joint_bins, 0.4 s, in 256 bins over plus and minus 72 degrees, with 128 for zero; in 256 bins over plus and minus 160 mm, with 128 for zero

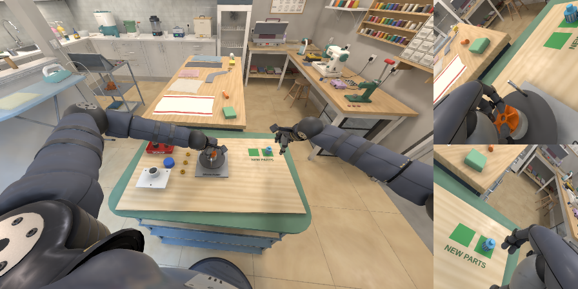R joints 80 25 -90 79 -124 57 -132, 663 -69 165, 0 0 -100, 97 26 0, 59, tips 14 9 124, 24 84 126, 6 83 125, -10 40 66, -21 39 59. L joints 86 52 -114 108 36 -53 82, 555 232 94, 3 3 -100, -100 -1 -3, 6, tips 14 -32 106, 19 -61 107, 7 -46 62, -10 -43 56, -22 -42 50. Torso joints 799. Base. Head 22 46. Camera 119 29 652, 65 26 -71, 38 -93 0

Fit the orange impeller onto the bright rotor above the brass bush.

128 129 128 130 127 128 130 156 128 128 128 128 128 128 128 128 128 128 128 128 128 128 128 132 130 127 132 130 126 127 0 128 128 128 128 128 128 128 128 128 128 128 128 128 128 128 130 128 128 128 128 128
